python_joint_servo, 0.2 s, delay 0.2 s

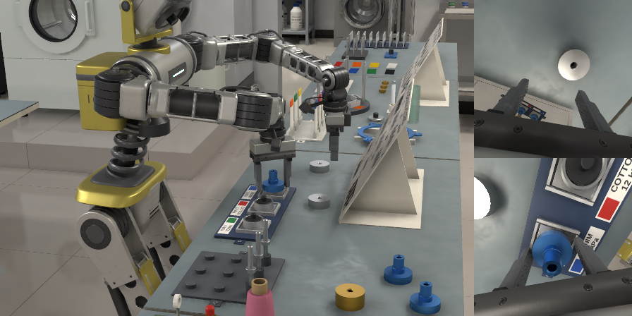R joints 84 -7 -104 90 -97 77 156, 317 115 857, 0 0 -100, -84 -54 0, 66. L joints 82 62 -94 99 -95 80 -131, 441 323 887, 0 0 -100, -21 98 0, 76. Torso joints 415. Base. Camera 768 -1701 1567, -27 91 -32, 96 28 -2
right.servo_j([1.458, -0.125, -1.810, 1.574, -1.686, 1.347, 2.723])
right.gripper.move(0.066)
left.servo_j([1.436, 1.090, -1.636, 1.725, -1.661, 1.403, -2.285])
left.gripper.move(0.076)
torso.move(0.415)
base.move(0.000, 0.000, 0.000)

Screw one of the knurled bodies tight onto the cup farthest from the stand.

right.servo_j([1.480, -0.131, -1.828, 1.572, -1.662, 1.327, 1.874])
